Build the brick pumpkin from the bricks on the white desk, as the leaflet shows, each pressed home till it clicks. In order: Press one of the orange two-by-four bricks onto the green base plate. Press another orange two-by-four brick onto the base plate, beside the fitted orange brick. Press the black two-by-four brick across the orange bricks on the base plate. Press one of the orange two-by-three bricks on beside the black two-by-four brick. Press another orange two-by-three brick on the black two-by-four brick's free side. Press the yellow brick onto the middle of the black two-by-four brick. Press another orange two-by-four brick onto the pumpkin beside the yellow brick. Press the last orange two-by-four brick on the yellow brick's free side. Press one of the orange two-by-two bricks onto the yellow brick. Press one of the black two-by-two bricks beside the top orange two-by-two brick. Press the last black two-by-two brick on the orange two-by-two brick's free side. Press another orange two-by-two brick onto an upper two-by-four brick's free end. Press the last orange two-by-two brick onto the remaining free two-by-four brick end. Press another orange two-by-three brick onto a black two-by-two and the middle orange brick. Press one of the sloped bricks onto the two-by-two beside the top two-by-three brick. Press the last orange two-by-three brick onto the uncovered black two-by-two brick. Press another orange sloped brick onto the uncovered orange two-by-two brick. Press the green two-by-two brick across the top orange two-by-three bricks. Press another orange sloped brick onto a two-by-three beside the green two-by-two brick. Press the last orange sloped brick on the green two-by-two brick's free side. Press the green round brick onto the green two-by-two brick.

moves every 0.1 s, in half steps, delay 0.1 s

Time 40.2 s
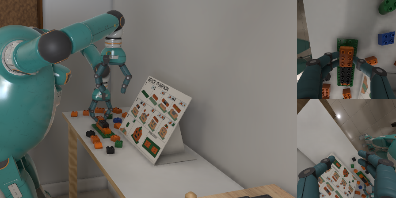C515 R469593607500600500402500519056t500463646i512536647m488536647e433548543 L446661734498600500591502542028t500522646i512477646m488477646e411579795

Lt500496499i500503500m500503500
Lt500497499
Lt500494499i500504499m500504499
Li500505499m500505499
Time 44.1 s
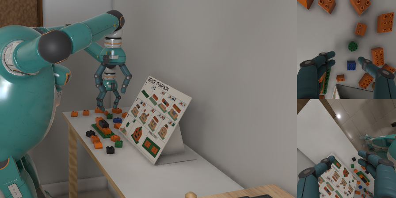C515 R469593607500600500402500519056t500463646i512536647m488536647e433548543 L453656769499600499580501560055t500537645i512464647m488464647e395569803

L523516605502482499500
L522516601502482499500e498500501
L520514591502484499500
L515510573502488499500
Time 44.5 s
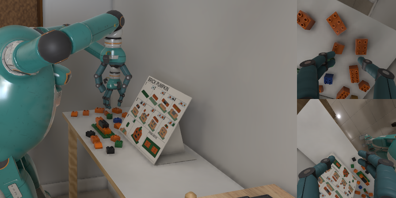C515 R469593607500600500402500519056t500463646i512536647m488536647e433548543 L458659791499600500571501570055t500537645i512464647m488464647e392569804

L510508550502492499500
L507506529500496500500
L503504514500498500500
hold
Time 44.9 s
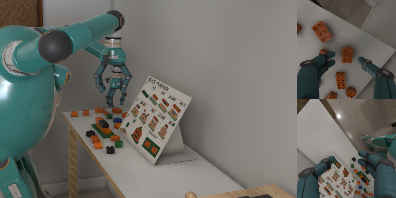C515 R469593607500600500402500519056t500463646i512536647m488536647e433548543 L460661801499600500567501574055t500537645i512464647m488464647e393570804

hold
hold
L500516500t500492500i500509500m500508500
L500532500t500488500i500512500m500512500
L498538501t500488500i500512500m500512500
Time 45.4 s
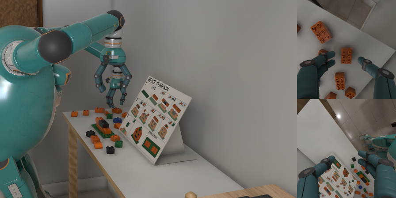C515 R469593607500600500402500519056t500463646i512536647m488536647e433548543 L460662801500600500567500574053t500536645i512466647m488465647e393571804

L500530500t500488500i500513500m500513500
L500516500t500488500i500512500m500512500
L500504500t500497499i500503499m500502499
Lt500495498i500504498m500503498
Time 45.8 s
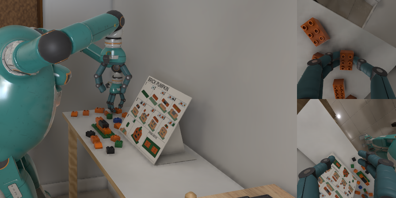C515 R469593607500600500402500519056t500463646i512536647m488536647e433548543 L460668801499600500567500574028t500523646i512478648m488478647e395574803

Lt500492496i500506497m500506497
L500496500m500506498
L500486496t500491497i500508498m500507498
L499476481499502498500
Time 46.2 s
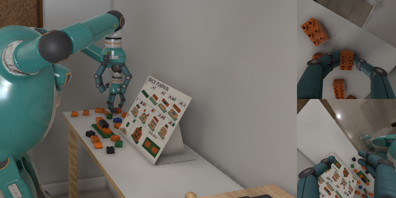C515 R469593607500600500402500519056t500463646i512536647m488536647e433548543 L460668801499600500567500574027t500522645i512478647m488478647e394574803

L499470464499506498500
L497466443500508500500
L497466424500510500500
L497474409500512500500
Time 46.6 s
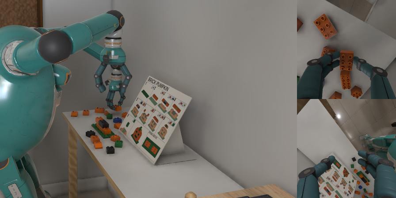C515 R469593607500600500402500519056t500463646i512536647m488536647e433548543 L460662794500600500570500571027t500522645i512478647m488478646e393571804

L496480399501512502500
L497484392500512500500e530498489
L496490394498512501500
L496492394498514501500
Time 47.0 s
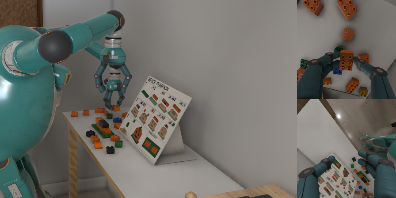C515 R469593607500600500402500519056t500463646i512536647m488536647e433548543 L459657773500600501576499565027t500522645i512478647m488478646e397570803

L496492394498514501500
L498490394500514500500
L496490394500512500500
L495492393498512501500e563514463
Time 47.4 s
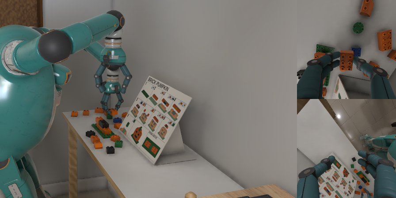C515 R469593607500600500402500519056t500463646i512536647m488536647e433548543 L458655749500600500582500557027t500522645i512478647m488478646e407573798

L496494394498514501500
L495496397500514500500
L496496401500512500500
L498502415500510500500
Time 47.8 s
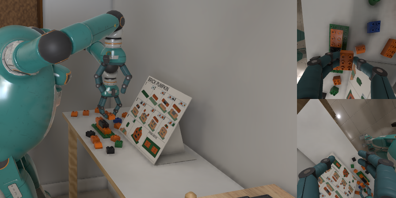C515 R469593607500600500402500519056t500463646i512536647m488536647e433548543 L457654726500600500588500548027t500522645i512478647m488478646e421577789

L499504436500508500500
L498506460498506501500
L498506479
L499504492
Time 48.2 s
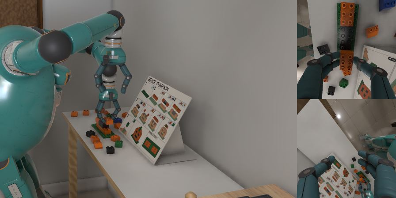C515 R469593607500600500402500519056t500463646i512536647m488536647e433548543 L457654712500600500590500543027t500522645i512478647m488478646e430581780

hold
hold
L500508500t500495499i500504499m500504499
L500516500501500502500t500501500i500501500m500501500
L498522501t500499500i500501500m500501500
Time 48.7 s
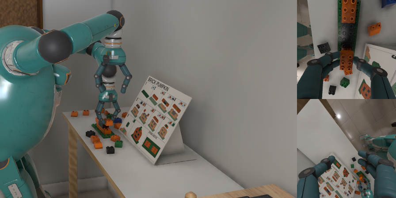C515 R469593607500600500402500519056t500463646i512536647m488536647e433548543 L457655711500600500591500543027t500523645i512478647m488478646e430582779

L498524501t500499500i500501500m500501500e500506496
L498520501m500501500
L501512502i500501500
L499512503t500498499
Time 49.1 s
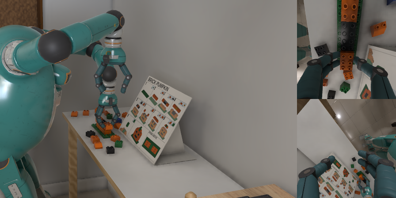C515 R469593607500600500402500519056t500463646i512536647m488536647e433548543 L456660711499600500591501542029t500524646i512478647m488478647e430583778

L501508502
Lt500497499i500501499
Lm500501499
L498502501i500502499
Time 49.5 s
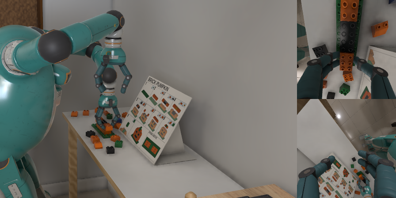C515 R469593607500600500402500519056t500463646i512536647m488536647e433548543 L456661711499600500591501542029t500523645i512477647m488477647e430584778

Lm500502499
Lt500497499
hold
Lt500498500m500501500
Lt500496499i500504499m500503499
L500504500t500493498i500506498m500505499
hold
Lm500505499
hold
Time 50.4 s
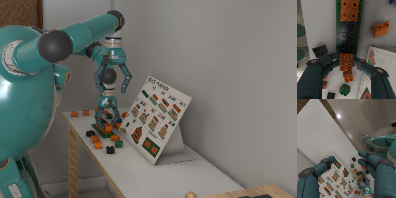C515 R469593607500600500402500519056t500463646i512536647m488536647e433548543 L456662711499600500590501543027t500522645i512478646m488478646e430585778

hold
L500508500t500486495i500511497m500510497
L500514500t500476490i500519494m500518494
L500520500t500471486i500524491m500524491
L498524501t500471486i500525490
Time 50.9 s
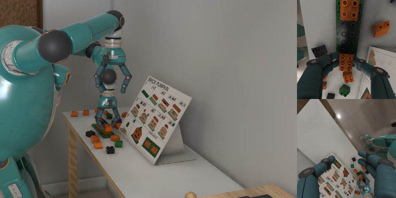C515 R469593607500600500402500519056t500463646i512536647m488536647e433548543 L456663711499600500590501543026t500521644i512478646m488478646e430585778

L497520499
Li500524491
Lt500471485
hold
Lt500477490i500519494m500518494
L500510500t500492498i500507499m500507499
